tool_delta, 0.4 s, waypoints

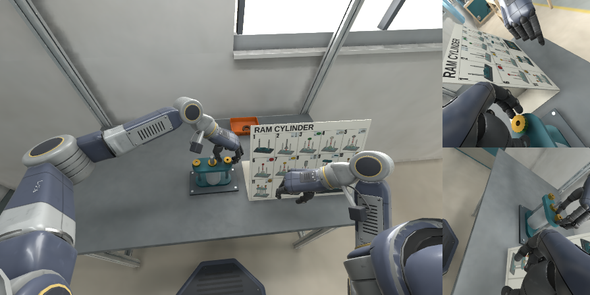R 216 517 221, 0 100 0, -97 0 26, 27, tips 15 18 124, 15 76 125, 6 44 74, -10 40 66, -22 39 60. L 21 495 359, -1 100 0, -100 -1 -1, 34, tips 15 -23 124, 24 -72 126, 6 -71 125, -10 -40 65, -22 -39 58. Base. Head -5 50. Camera 649, 0 77 64, 100 0 0

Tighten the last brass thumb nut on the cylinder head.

R499499500500500500499t500500500i500500500m500500500l500499500 L501499500500501427499t500500500i501500500m500500500r500500500l500500501 B500500500
